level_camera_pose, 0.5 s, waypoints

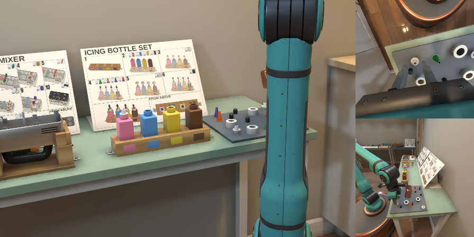R 336 443 1402, 0 100 0, -94 1 -35, 36. Camera 506, -1 31 95, 100 4 0
R584611600500600500406501465036

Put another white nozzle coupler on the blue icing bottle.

R584618601
